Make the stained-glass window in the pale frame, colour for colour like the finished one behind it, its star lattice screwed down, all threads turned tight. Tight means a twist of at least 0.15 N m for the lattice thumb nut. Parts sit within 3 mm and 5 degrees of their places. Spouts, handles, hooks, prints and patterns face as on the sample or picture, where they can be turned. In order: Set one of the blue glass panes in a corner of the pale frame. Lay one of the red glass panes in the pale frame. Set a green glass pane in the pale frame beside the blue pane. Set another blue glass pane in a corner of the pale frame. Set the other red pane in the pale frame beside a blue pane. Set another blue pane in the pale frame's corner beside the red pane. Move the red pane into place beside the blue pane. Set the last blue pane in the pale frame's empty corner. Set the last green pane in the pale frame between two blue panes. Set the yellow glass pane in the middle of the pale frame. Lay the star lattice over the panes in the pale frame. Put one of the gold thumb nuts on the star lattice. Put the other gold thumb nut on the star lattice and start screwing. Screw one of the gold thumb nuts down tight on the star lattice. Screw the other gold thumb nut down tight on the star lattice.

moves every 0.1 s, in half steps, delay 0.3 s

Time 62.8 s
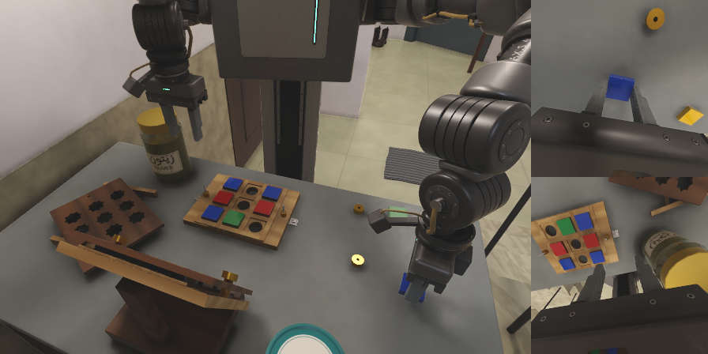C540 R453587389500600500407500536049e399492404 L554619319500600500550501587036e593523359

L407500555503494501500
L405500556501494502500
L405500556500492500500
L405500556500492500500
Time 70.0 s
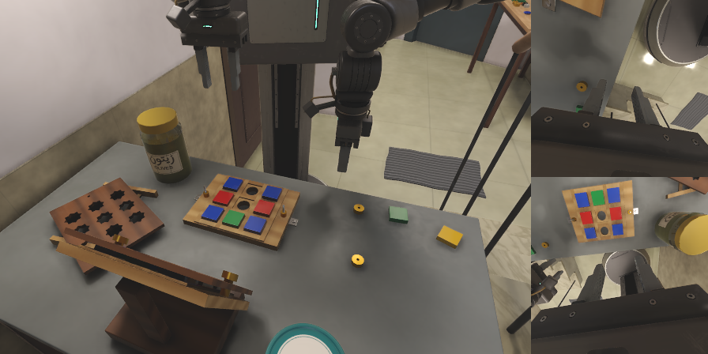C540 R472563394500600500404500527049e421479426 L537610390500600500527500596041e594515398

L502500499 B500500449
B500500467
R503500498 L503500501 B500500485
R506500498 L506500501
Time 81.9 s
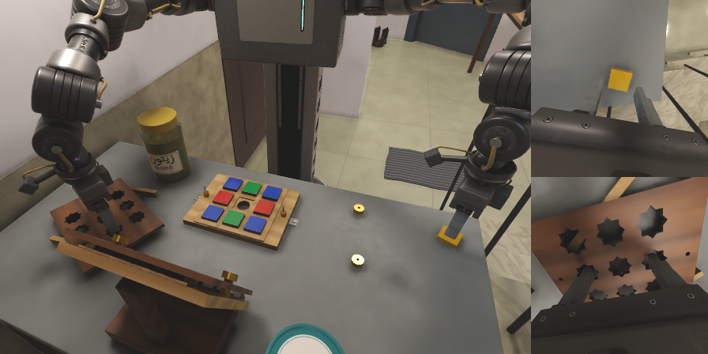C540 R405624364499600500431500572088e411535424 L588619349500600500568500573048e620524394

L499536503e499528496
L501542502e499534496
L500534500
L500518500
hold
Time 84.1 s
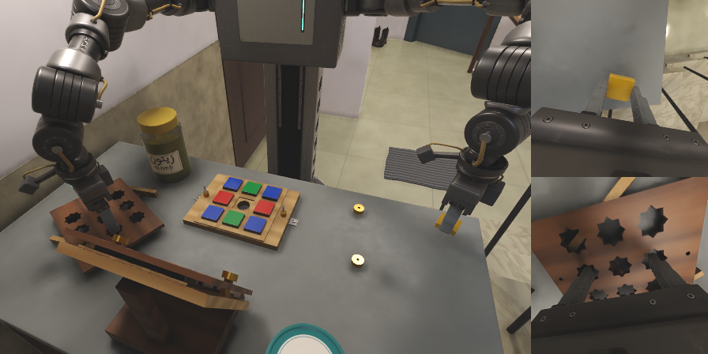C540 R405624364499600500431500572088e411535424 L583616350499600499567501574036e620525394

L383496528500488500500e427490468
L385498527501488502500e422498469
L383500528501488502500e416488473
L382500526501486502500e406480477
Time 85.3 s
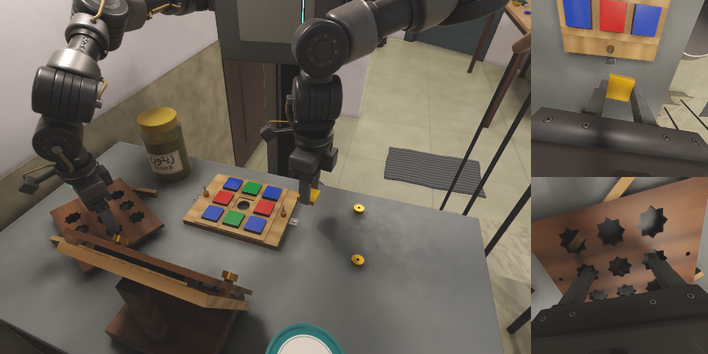C540 R405624364499600500431500572088e411535424 L514611366500600500546500589036e572519381

L399518524501492502500e403522519
L418530518499494503500
L446536513498496501500
L473534507
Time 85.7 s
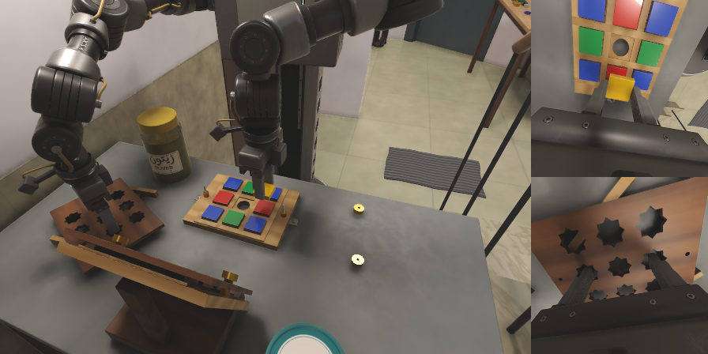C540 R405624364499600500431500572088e411535424 L491612371500600500539499592036e549521383

L491524501500498500500
hold
L500502500
hold
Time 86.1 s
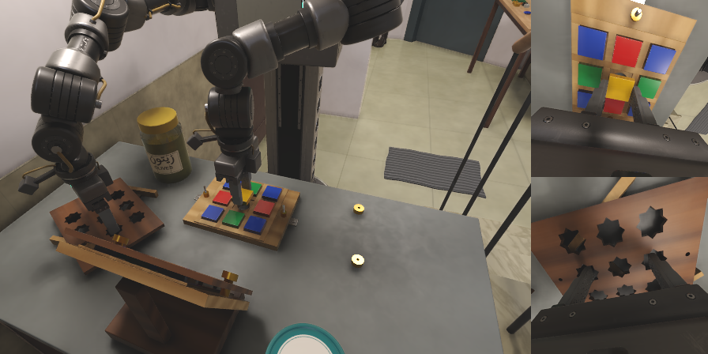C540 R405624364499600500431500572088e411535424 L481618373500600500537500593036e537527386

hold
L501506502
L503512501
L502516499
L501514497
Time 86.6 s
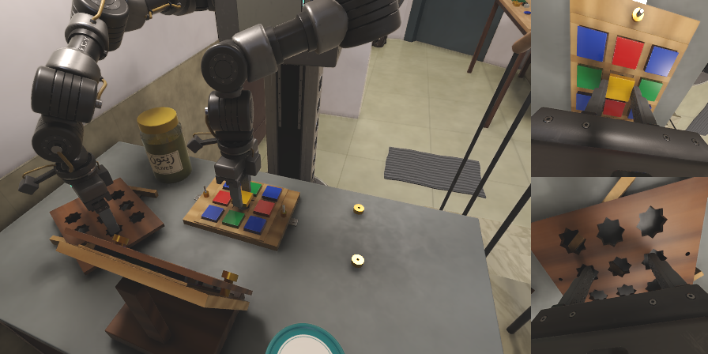C540 R405624364499600500431500572088e411535424 L481619373500600500536500593036e537528386

L500512500
L500510500
hold
L500502500
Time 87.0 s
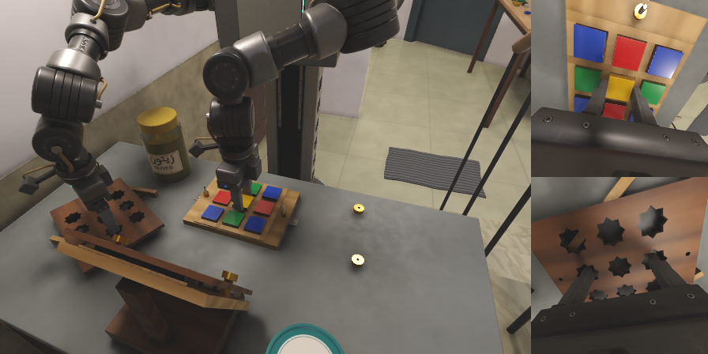C540 R405624364499600500431500572088e411535424 L481622373500600500536500593036e536530385

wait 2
R500500500500500500460 L500502500500500500510
R500500500500500500460 L500502500500500500505
R500500500500500500460
R500500500500500500460
R500500500500500500460
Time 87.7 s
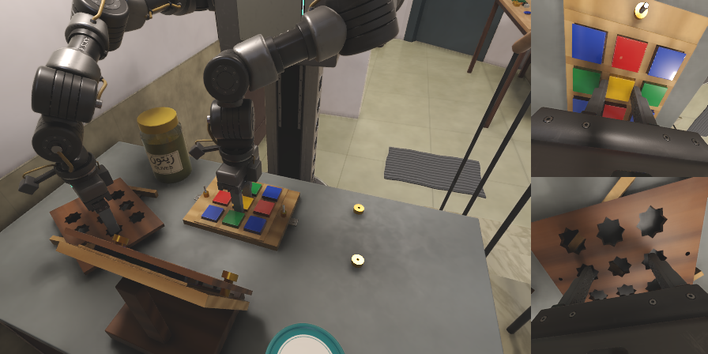C540 R405624364499600500431500572088e411535424 L481623373500600500536500593036e536531385

R500500500500500500490
R500500500500500500490 L501498502
R500500500500500500490
hold
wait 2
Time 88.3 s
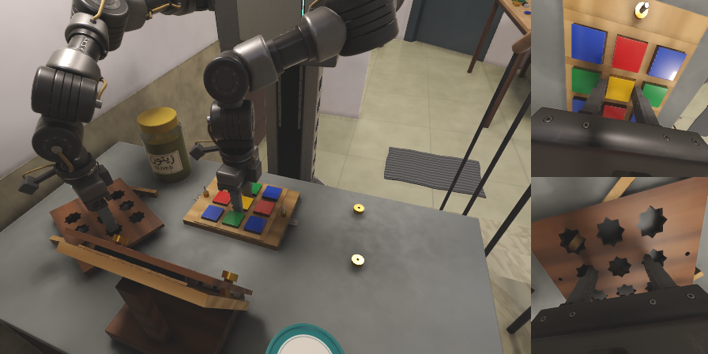C540 R405624364499600500431500572072e411535424 L481624373500600500536500593041e536531385

hold
R500480500 L500480500
R503456501 L507462500
R504424499 L539454497
R508404502499498498500 L577462495
R514394503500496500500 L603476494e603472477
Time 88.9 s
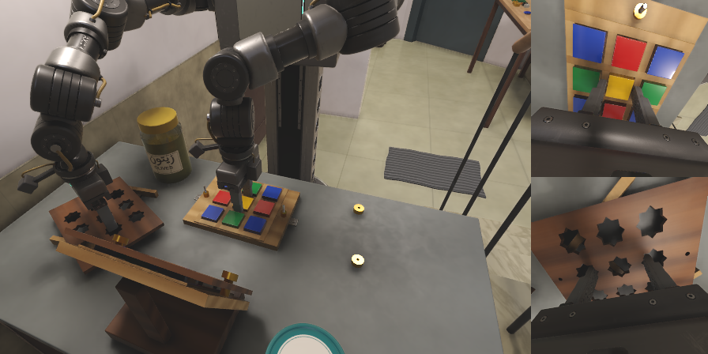C540 R405622364499600500431500572072e411535424 L481621373500600500536500593041e537530385

R522396504500494500500 L612488493e607478482
R532402504500492500500 L615496493
R543408506502490499500e521428512 L616498492
R562418508502488499500 L616498492
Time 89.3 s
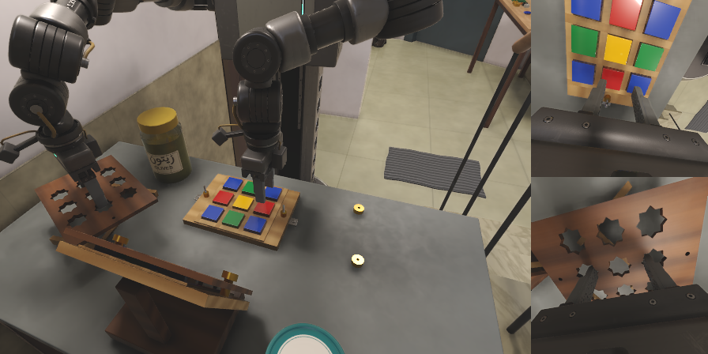C540 R407603364499600499429500571072e410523425 L497615372500600500536500593041e550524382

R576432511500488500500e528438509 L616500492
R590456510500488500500e529454507 L613502494
R597478513500488500500e531466503 L608506493
R600494514500486500500 L593510494
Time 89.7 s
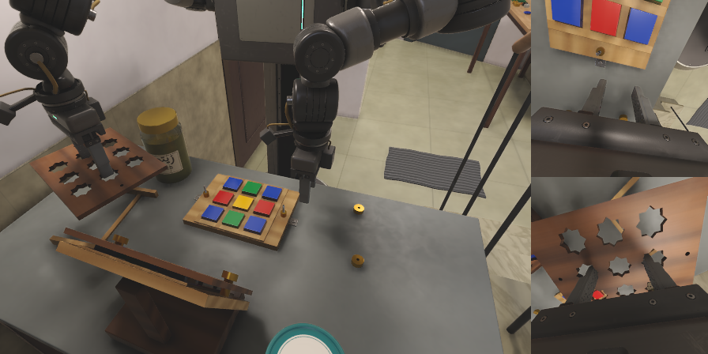C540 R416586365500600500425500566072e413509428 L520614370500600500536500593041e573522380

R600498514500486500500 L574514495
R601498512502486499500 L549516497
R602498514502486499500 L530520498
R602500514500486500500 L514514500
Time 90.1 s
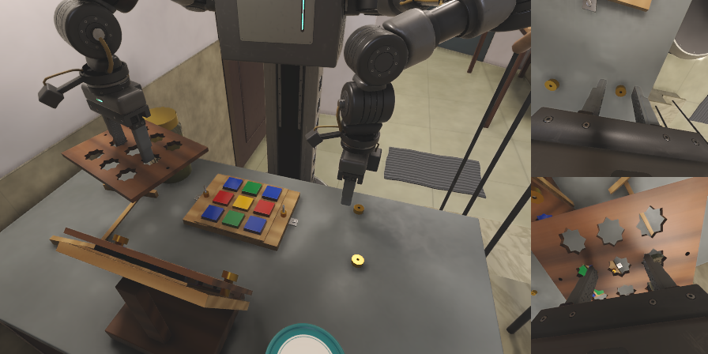C540 R436582368499600499419500558072e420501428 L541616369499600500536500593041e593523383

R601502512499486498500
R598514515499486498500
R592530514500488500500
R580552510500488500500
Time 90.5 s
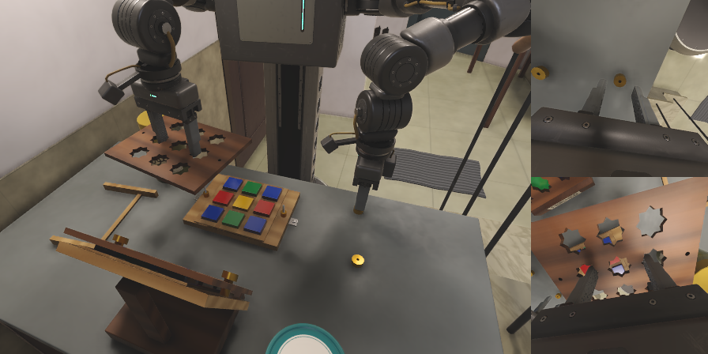C540 R457582370499600500414500550072e429501426 L546619368500600500536500593041e600525385

R566572508502490499500
R548586506500490500500
R532592504500492500500
R518588502499494498500
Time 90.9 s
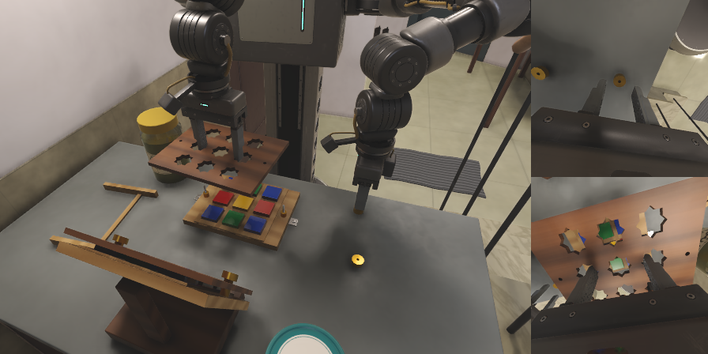C540 R475590373500600500409500542072e439504423 L546619369500600500536500593041e599525385

R508576502499494498500
R503556501
R501538502
R501518502
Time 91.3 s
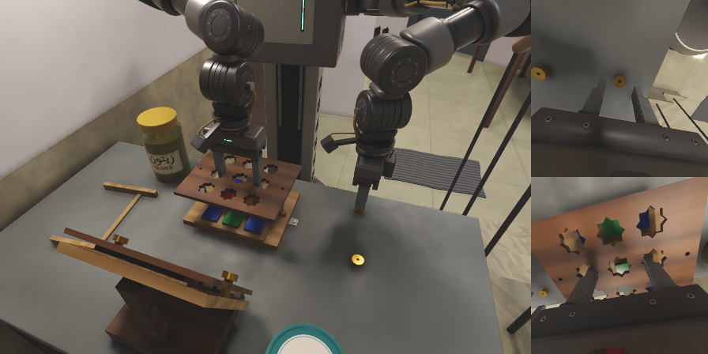C540 R481608373500600500407500538072e444517420 L546619369500600500536500593041e599525385

hold
hold
hold
hold
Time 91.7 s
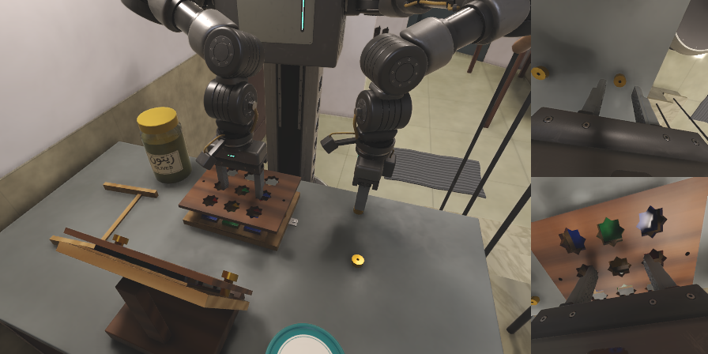C540 R481615373500600500407500536072e444523418 L546619369500600500536500593041e599525385

hold
R498496501
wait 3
R500500500
R500504500
R500508500
R500510500
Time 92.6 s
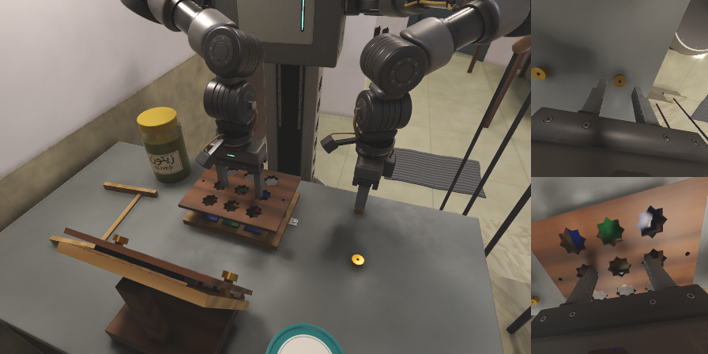C540 R481615373500600500407500536072e444522418 L546619369500600500536500593041e599525385

R501510502
R501510502
R498510501
R498510501
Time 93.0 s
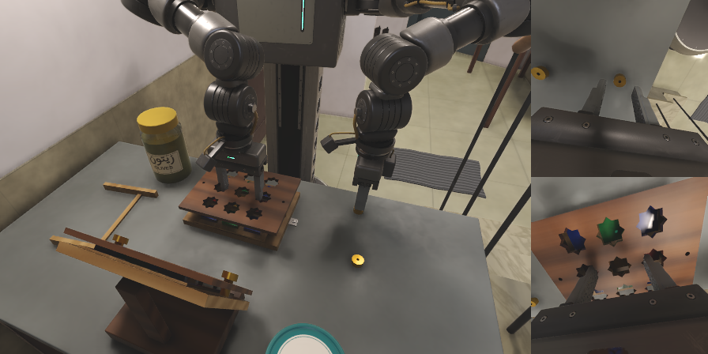C540 R481616373500600500407500536072e444524418 L546619369500600500536500593041e599525385

R500510500
R500510500
R500510500
R501510502
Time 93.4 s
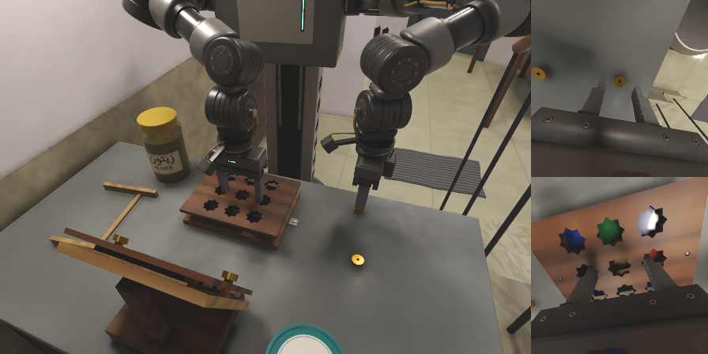C540 R481619373500600500407500536072e444525418 L546619369500600500536500593041e599525385

R501506502
hold
hold
R500500500500500500516 L498500501500500500497
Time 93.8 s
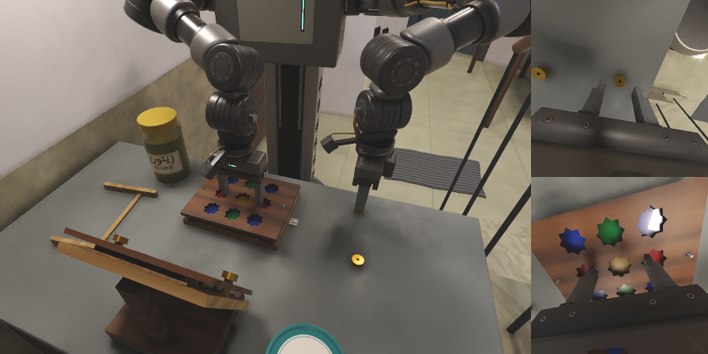C540 R481621373500600500407500536072e445527418 L546619369500600500536500593041e599525385

hold
hold
hold
hold
hold
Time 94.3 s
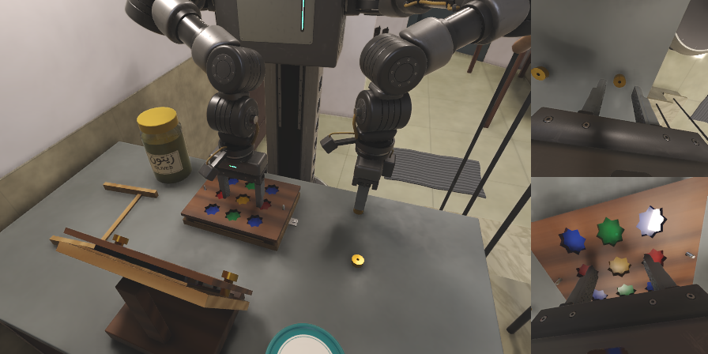C540 R481622373500600500407500536072e445527418 L546619369500600500536500593041e599525384

hold
hold
hold
R498500501
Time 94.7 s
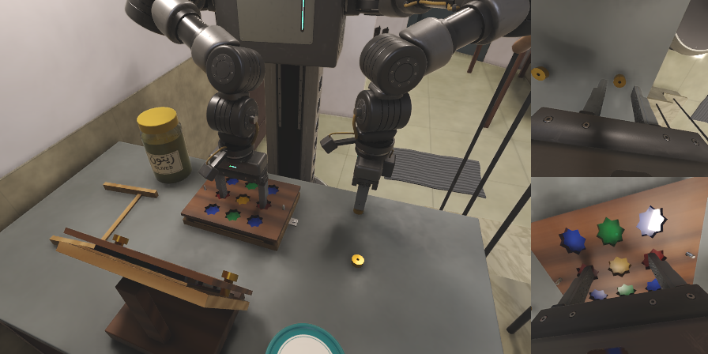C540 R481622373500600500407500536088e445527418 L546619369500600500536500593038e599525384

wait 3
R501480502 L500520500
R500458507500496500500 L501540502
R498444536500482500500 L501548502e494524495
R495446569500468500500 L500536500
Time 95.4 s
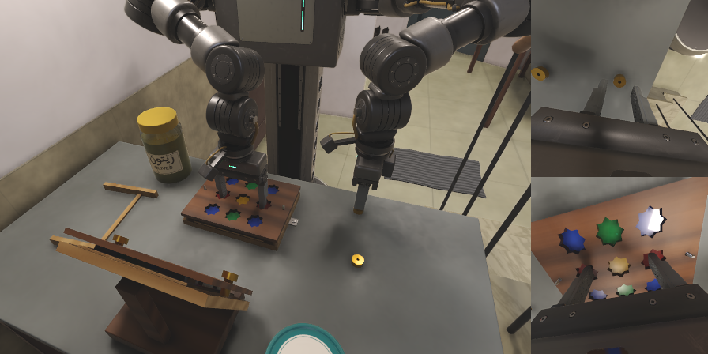C540 R481622373500600500407500536088e445527418 L546619369500600500536500593038e599525384

R492462598500456500500 L498518501
R490480612500448500500
R493492619503442501500
R493498619503440501500 L500500500
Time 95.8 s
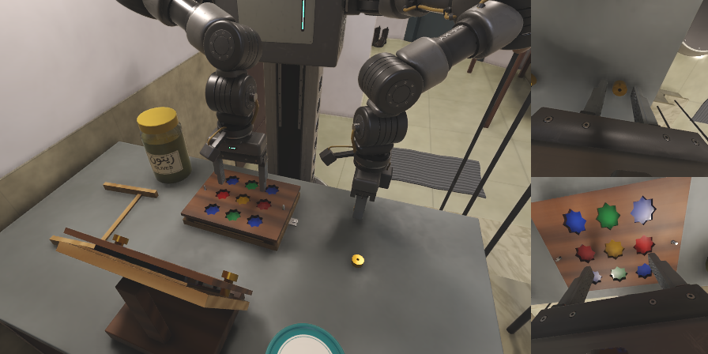C540 R481612380500600499403500525088e439519419 L546627369500600501536500593038e598529384

R493500617503440501500e472476512
R492500615502440499500e479476512
R492500601502442499500
R496502586502444499500
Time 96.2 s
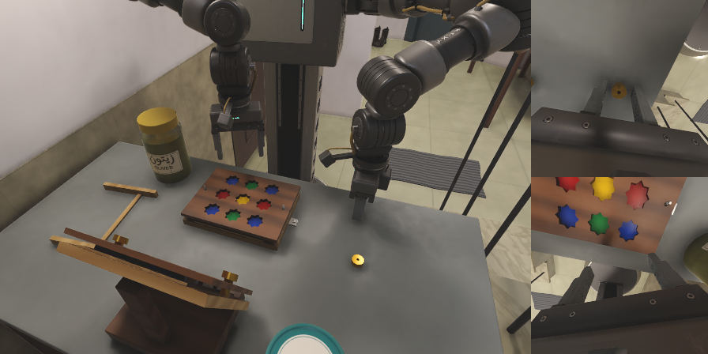C540 R479610403500600499401500487088e428512422 L546628369500600500536500593038e598530384

R496502561501450502500
R497500541501458502500
R498500521501476502500
L500500500
